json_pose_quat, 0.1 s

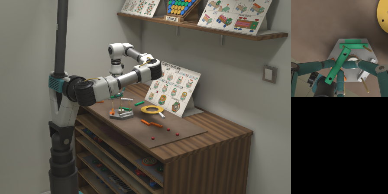R 446 80 130, 0 0 -100, -7 -100 0, 14, tips 0 -16 199, 10 7 198, -9 8 199. Base. Camera -832 -1754 863, 60 73 -32, 77 -64 0
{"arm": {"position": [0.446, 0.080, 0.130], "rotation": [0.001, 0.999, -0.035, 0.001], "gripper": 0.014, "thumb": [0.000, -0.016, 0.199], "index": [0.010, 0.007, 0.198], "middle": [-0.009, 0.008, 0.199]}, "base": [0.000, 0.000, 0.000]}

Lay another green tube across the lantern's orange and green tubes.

{"arm": {"position": [0.446, 0.080, 0.122], "gripper": 0.000, "thumb": [0.000, -0.010, 0.198], "index": [0.007, 0.004, 0.197], "middle": [-0.007, 0.004, 0.197]}}
